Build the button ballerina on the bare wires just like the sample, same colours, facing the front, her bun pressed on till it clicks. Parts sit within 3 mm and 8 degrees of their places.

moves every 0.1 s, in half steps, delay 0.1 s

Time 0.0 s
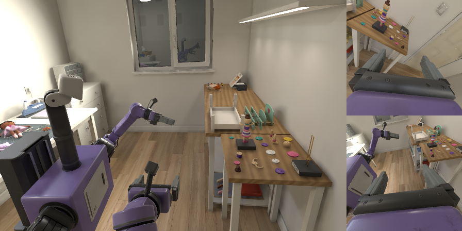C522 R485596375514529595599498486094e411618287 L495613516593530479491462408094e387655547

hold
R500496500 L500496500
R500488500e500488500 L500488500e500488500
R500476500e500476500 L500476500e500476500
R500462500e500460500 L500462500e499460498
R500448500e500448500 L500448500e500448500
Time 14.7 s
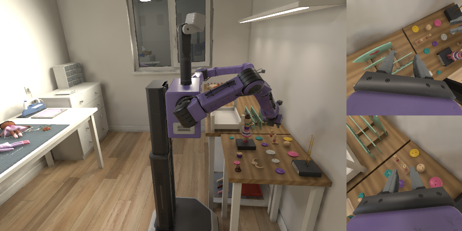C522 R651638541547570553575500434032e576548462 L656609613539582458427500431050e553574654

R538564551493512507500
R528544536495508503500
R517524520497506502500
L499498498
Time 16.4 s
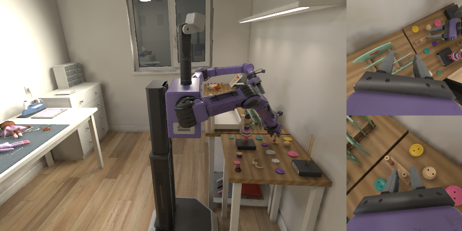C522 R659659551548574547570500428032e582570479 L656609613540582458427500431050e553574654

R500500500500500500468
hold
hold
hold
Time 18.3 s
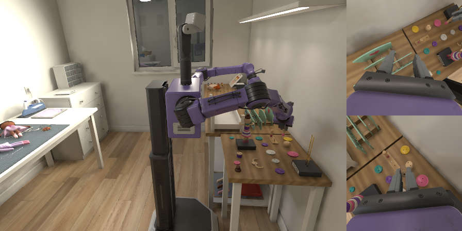C522 R658635525541574553580499440014e579558449 L656609613539582458427500431050e553574654

R492428364501476502500e451512385
R492428364500474500500
R492428364500474500500
R492428364500476500500
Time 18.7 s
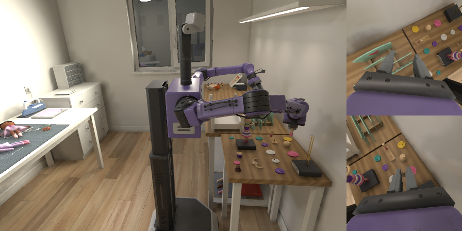C522 R657623504533574558587500451014e571560429 L656609613539582458427500431050e553574654

R492428364501476502500
R492432374501478502500
R494442387501480502500
R493456414500484500500
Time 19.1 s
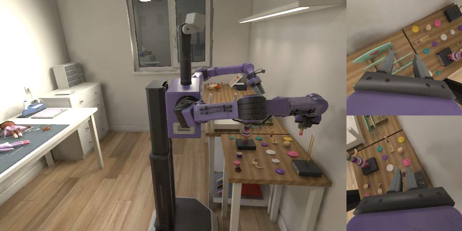C522 R655612484526574562592500462014e564561419 L656609613540582458427500431050e553574654

R496470439
R497482465500494500500
hold
hold
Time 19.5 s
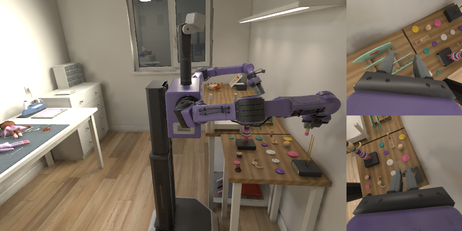C522 R655607474522574564594500467014e562561416 L656609613540582458427500431050e553574654

hold
hold
R515500507
R528502515
R547502525
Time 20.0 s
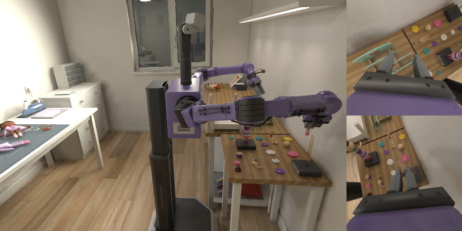C522 R655607473522574564595500467014e562561416 L656609613540582458427500431050e553574654

R558506530
R550510526
R534516517
R516516508499500498500
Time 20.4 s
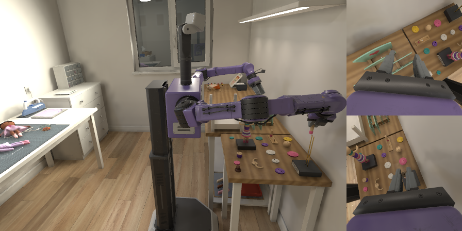C522 R663608478521574564595500468014e569563424 L656609613540582458427500431050e553574654

R504514502
R502510499
hold
R500502500
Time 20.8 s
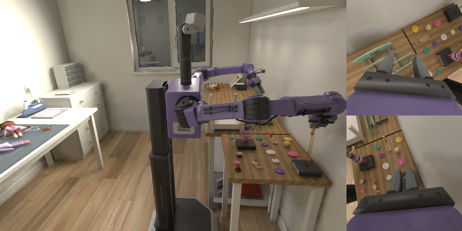C522 R665610479522574563595500468014e571564426 L656609613540582458427500431050e553574654

hold
hold
R500516500
R500538500
R500572500
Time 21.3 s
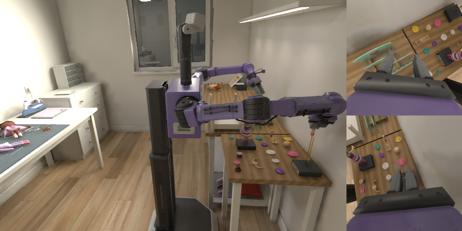C522 R665611479522574563595499468014e571565426 L656609613540582458427500431050e553574654

R500596500
R499612498e510544500
R499618498
R499620498
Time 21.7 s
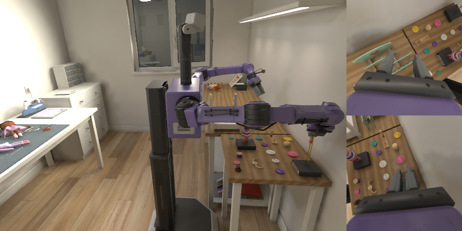C522 R665624479522574563595500468014e572571426 L656609613539582458427500431050e553574654

R499620498
R500616500
R500606500
R500580500
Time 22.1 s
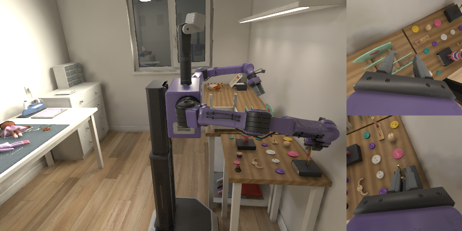C522 R665642479522574564595500468014e574579427 L656609613540582458427500431050e553574654

R500552500
hold
R498510501
hold
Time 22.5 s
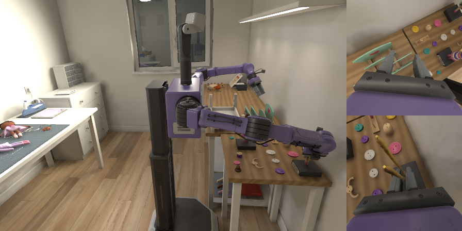C522 R665653479522574563595500468014e575585429 L656609613540582458427500431050e553574654

hold
R497502500500500500519
R499500498
hold
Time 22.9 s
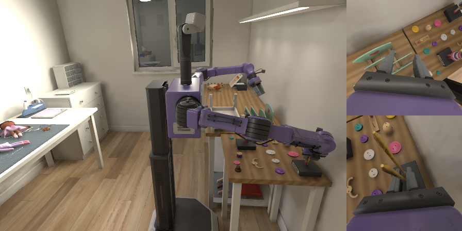C522 R665653479522574563595500468031e575586429 L656609613539582458427500431050e553574654

hold
R500498500
R500488500
R500470500
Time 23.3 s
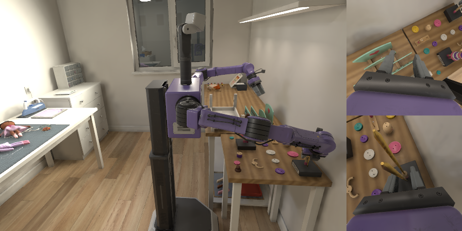C522 R665653479522574563595500468033e575586429 L656609613539582458427500431050e553574654

R504440495500502500500
R506408491503506500500
R508380487503508500500
R511364488503510500500
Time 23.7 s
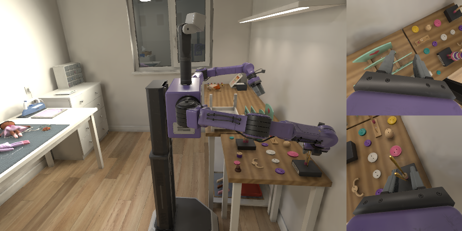C522 R665644478523574563594500466033e574582427 L656609613539582458427500431050e553574654

R510366498502510499500e485430489
R508382514503510498500e489436495
R502418548503510498500
R496456578504510499500
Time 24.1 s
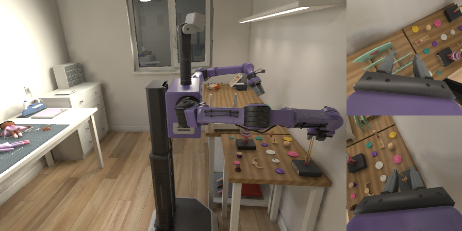C522 R667624478527573563592500461033e572571425 L656609613539582458427500431050e553574654

R491494612504510499500
R487516631504512499500
R485530645503512498500
R483536649503512498500
